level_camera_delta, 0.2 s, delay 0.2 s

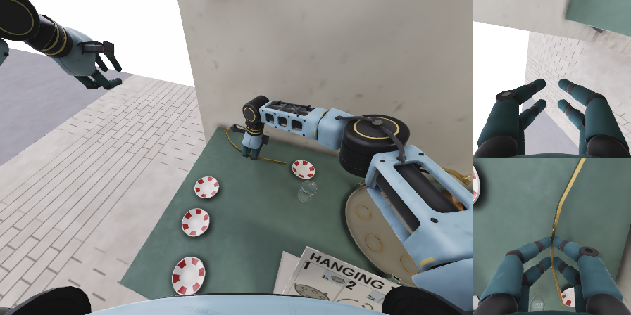R 62 554 442, 0 100 0, 43 0 91, 0, tips 18 -7 130, 19 6 131, -19 6 131, -19 -7 130. L -328 228 450, 0 76 65, 0 65 -76, 17, tips 19 17 131, 19 -17 131, -19 -17 131, -19 17 131. Base. Head 0 52. Camera 635, 0 79 61, 100 0 0

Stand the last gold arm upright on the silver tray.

R500414500500500500500t500524485i500463471m500464472r500535473 L500500500t500501500m500500500r500500500 B500500500
